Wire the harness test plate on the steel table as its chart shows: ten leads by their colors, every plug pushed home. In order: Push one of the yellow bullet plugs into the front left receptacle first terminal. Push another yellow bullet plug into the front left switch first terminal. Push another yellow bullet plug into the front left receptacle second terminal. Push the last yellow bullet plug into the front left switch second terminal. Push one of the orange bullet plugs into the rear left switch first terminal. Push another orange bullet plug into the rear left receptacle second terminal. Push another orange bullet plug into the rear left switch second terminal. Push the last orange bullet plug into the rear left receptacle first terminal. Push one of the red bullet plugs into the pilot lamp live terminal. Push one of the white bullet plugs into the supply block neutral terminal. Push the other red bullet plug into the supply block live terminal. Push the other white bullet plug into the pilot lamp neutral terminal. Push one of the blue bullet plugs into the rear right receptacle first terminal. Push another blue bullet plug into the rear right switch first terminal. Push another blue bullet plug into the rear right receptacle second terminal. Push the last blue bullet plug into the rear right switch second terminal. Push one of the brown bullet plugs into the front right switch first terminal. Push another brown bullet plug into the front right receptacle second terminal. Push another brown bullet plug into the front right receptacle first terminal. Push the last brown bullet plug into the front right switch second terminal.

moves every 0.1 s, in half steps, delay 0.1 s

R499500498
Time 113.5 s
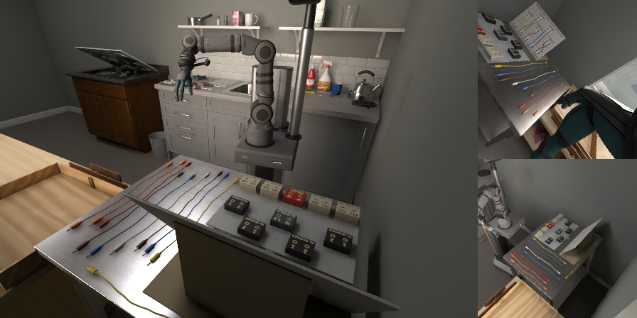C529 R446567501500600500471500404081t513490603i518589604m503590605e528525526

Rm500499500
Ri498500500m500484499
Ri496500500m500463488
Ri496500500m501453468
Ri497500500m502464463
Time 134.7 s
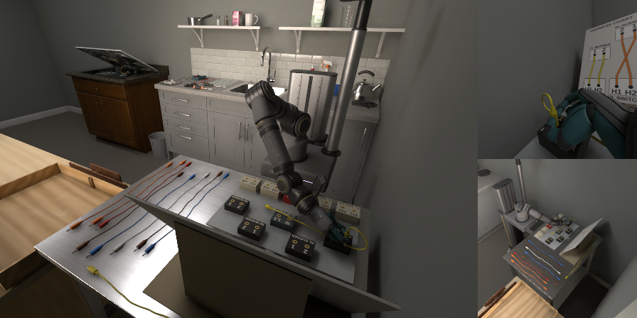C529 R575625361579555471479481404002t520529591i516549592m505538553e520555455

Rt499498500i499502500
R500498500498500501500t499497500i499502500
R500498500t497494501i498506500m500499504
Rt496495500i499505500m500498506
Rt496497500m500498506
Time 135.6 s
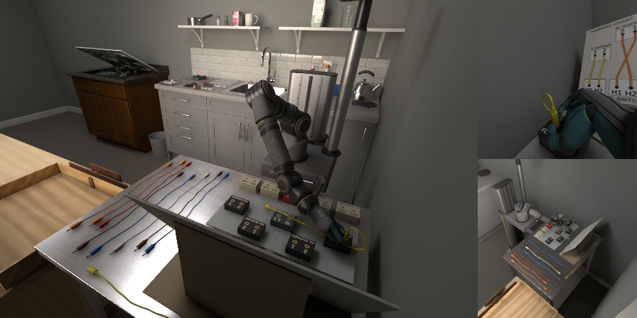C529 R575624361578555471479480404011t515523591i514556592m505537562e520555455

R475480510
R463456517500498500500
R456430522502496499500e494462556
R474422529507492500500
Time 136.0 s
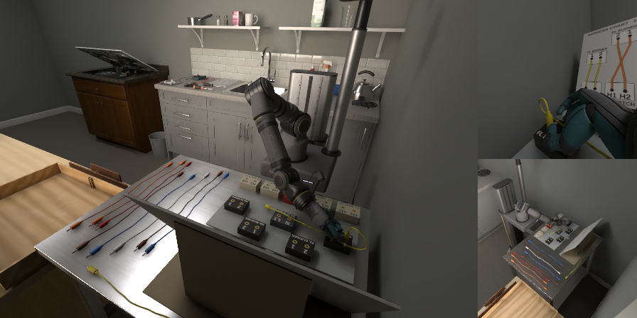C529 R570619363579555472479480404011t515523591i514556592m505537562e520551460

R501434536514486502500
R531456549522478506500
R552478566531468509500
R558490587542462514500
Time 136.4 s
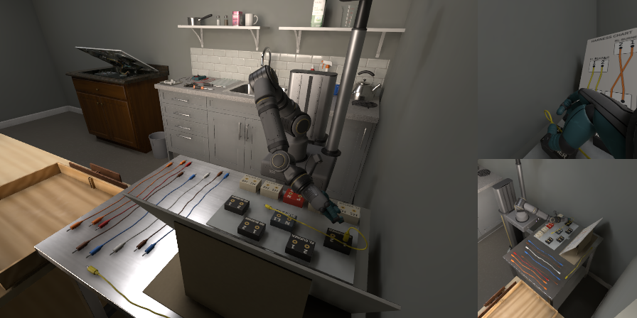C529 R573610371579559485490489401011t514523591i514556592m505537562e526542466

R553496607554458520500
R534498623563458529500
R510498631569460537500
R479498628570466546500
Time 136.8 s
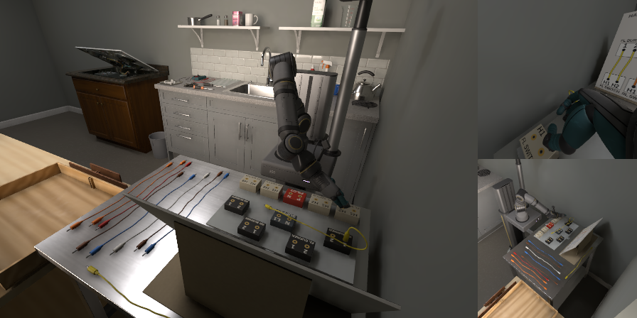C529 R579610393567569527513524404011t515523591i514556592m505537562e543531470

R450498619570472556500
R424498604564480565500
R403498587557488572500
R388498566547496579500
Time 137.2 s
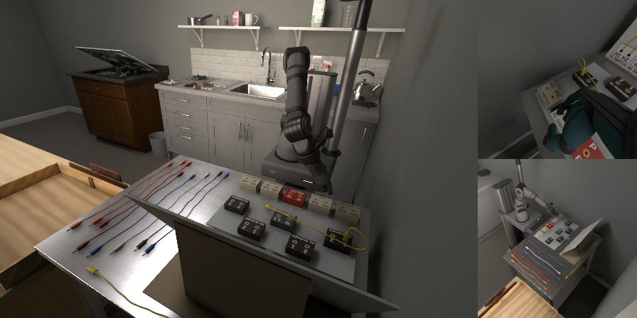C529 R569611409542573554510556417011t514523591i514556592m505537562e553528475

R375496546536504585500
R368496526525508590500
R364498507512512592500
R369500489501516593500
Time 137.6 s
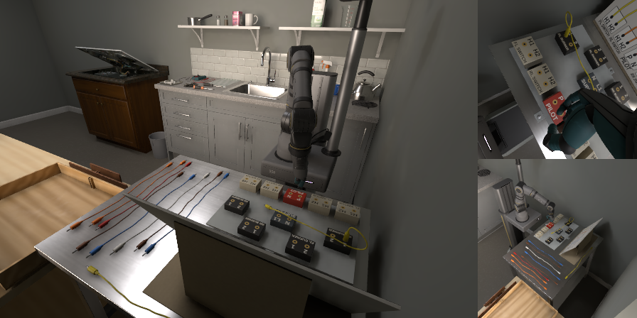C529 R548610415508575566477566428011t514523591i514556592m505537562e555527475

R374500472486518594500
R386498459474518588500
R402498453465516582500
R421502451461512570500
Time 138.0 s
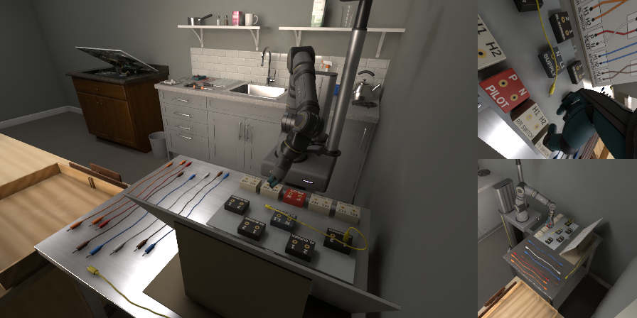C529 R528610410478578559443538427011t514523591i514556592m505537562e555528473

R438510456462508557500
R457522464467504543500
R471538474474502529500
R483546483481500518500
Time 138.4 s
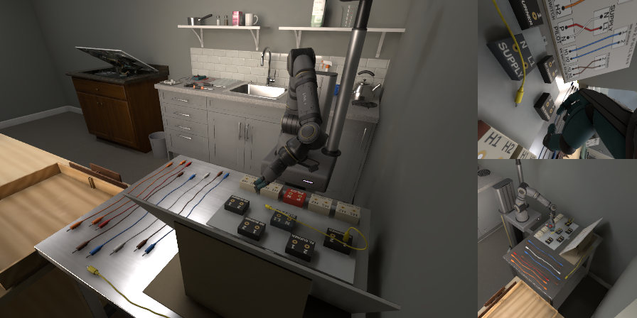C529 R518613402457579544433505426011t514523591i514556592m505537562e554529469

R491544491490500510500
R496532498
hold
R498508501
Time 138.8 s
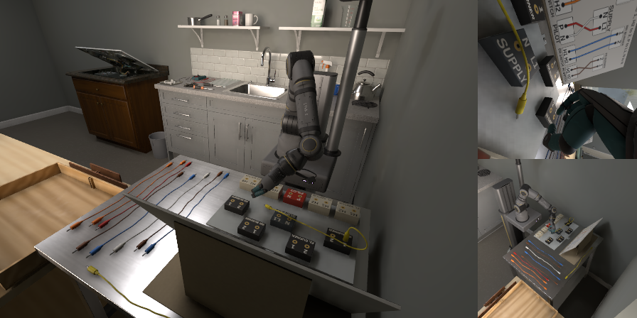C529 R518618402455579541433500426011t514523591i514556592m505537562e553531465

hold
hold
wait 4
R503504498494508495500
R511510495486518491500
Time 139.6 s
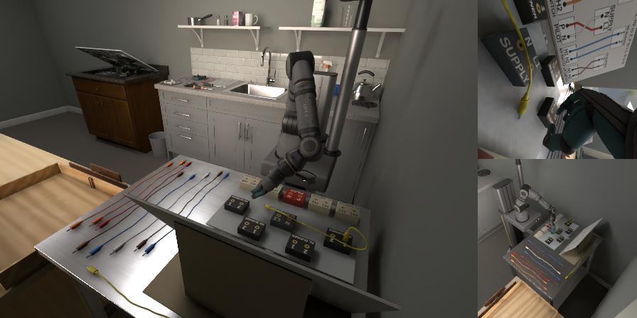C529 R518619402455579541433500426011t514523591i514556592m505537562e553531465

R523518491474534482500
R533524488464546474500
R537530486459552470500
R536536489459552470500
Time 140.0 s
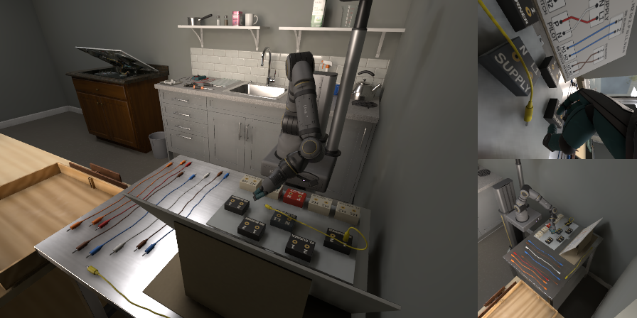C529 R523623400473590534418498442011t514523591i514556592m505537562e552532463

R526540491472538478500
R514538495483522487500t500503500i500497500e487510485
R506530498t500505500i500495500e486510488
R500518500i501495500
